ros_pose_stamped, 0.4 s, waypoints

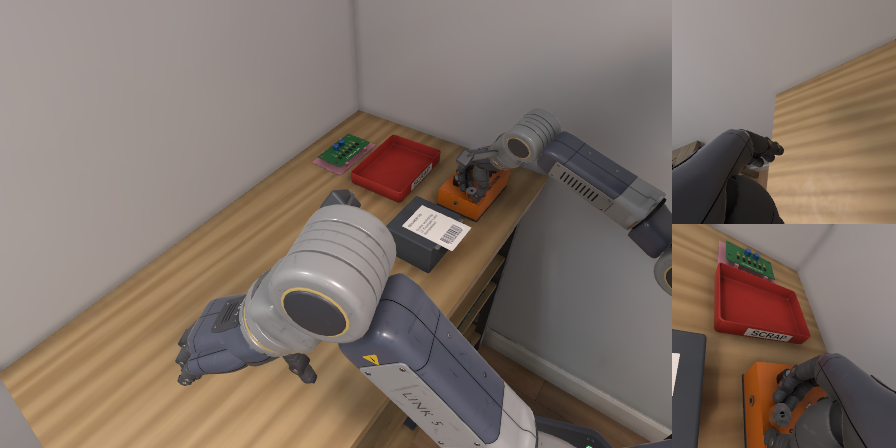R 336 -409 71, -1 1 -100, 53 -85 -1, 26, tips 16 27 124, 24 68 125, 6 67 125, -10 42 58, -22 41 53. L 553 155 276, 0 0 -100, -100 0 0, 96, tips 15 12 123, 21 -106 124, 4 -106 125, -13 -107 122, -28 -104 102. Base. Camera 375 325 697, 26 -66 -71, -96 -28 -9
right_pose: {position: {x: 0.3356, y: -0.4088, z: 0.0714}, orientation: {x: -0.962, y: -0.274, z: 0.003, w: 0.007}}
right_gripper: {position: 0.0258}
right_thumb: {thumb_x: 0.0157, thumb_y: 0.0269, thumb_z: 0.1243}
right_index: {index_x: 0.0242, index_y: 0.0681, index_z: 0.1251}
right_middle: {middle_x: 0.0060, middle_y: 0.0674, middle_z: 0.1252}
right_ring: {ring_x: -0.0099, ring_y: 0.0420, ring_z: 0.0583}
right_little: {little_x: -0.0219, little_y: 0.0411, little_z: 0.0531}
left_pose: {position: {x: 0.5532, y: 0.1547, z: 0.2764}, orientation: {x: 0.707, y: -0.707, z: -0.001, w: 0.001}}
left_gripper: {position: 0.0960}
left_thumb: {thumb_x: 0.0150, thumb_y: 0.0120, thumb_z: 0.1231}
left_index: {index_x: 0.0211, index_y: -0.1057, index_z: 0.1242}
left_middle: {middle_x: 0.0040, middle_y: -0.1062, middle_z: 0.1253}
left_ring: {ring_x: -0.0126, ring_y: -0.1069, ring_z: 0.1215}
left_little: {little_x: -0.0282, little_y: -0.1044, little_z: 0.1022}
base: {forward: 0.0000, left: 0.0000, turn_left: 0.000}

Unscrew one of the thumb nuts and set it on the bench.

right_pose: {position: {x: 0.3368, y: -0.4106, z: 0.0718}, orientation: {x: -0.990, y: 0.143, z: 0.001, w: 0.003}}
right_gripper: {position: 0.0247}
right_thumb: {thumb_x: 0.0147, thumb_y: 0.0269, thumb_z: 0.1243}
right_index: {index_x: 0.0242, index_y: 0.0671, index_z: 0.1251}
right_middle: {middle_x: 0.0059, middle_y: 0.0666, middle_z: 0.1247}
right_ring: {ring_x: -0.0099, ring_y: 0.0400, ring_z: 0.0618}
right_little: {little_x: -0.0222, little_y: 0.0413, little_z: 0.0553}
left_pose: {position: {x: 0.5535, y: 0.1547, z: 0.2762}, orientation: {x: 0.707, y: -0.707, z: 0.000, w: 0.000}}
base: {forward: -0.0002, left: 0.0000, turn_left: 0.000}
